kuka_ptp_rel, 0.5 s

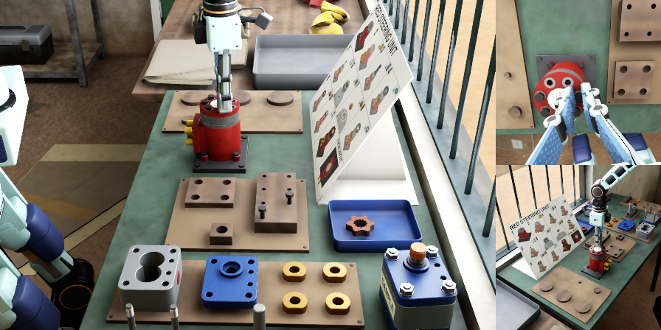R joints -6 27 -4 109 3 44 0, 490 20 968, 0 1 -100, -1 -100 -1, 12. Torso joints 400. Base. Camera 314 -1095 1527, 16 83 -53, 98 -21 -2

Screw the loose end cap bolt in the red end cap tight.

PTP_REL {A1 -11.15, A2 0.80, A3 -14.75, A4 0.83, A5 10.13, A6 0.68, A7 54.92}
GRIP(7.6)
